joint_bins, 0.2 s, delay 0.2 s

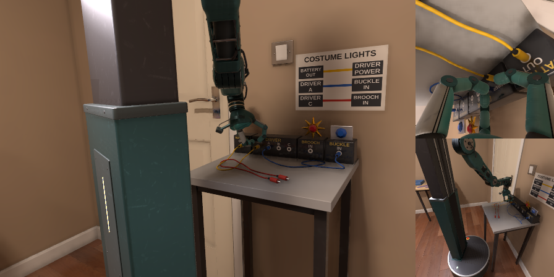R joints -49 37 52 -6 -113 30, 447 320 47, 45 -11 -89, 82 44 36, 20, tips 0 -1 127, 23 13 136, -23 13 136. Torso joints 731. Base. Camera -265 -487 273, 52 84 -18, 84 -54 -5

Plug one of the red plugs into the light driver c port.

120 99 178 120 130 157 58 128 126 129 127 127 128 130 127 128 128 128 128 128
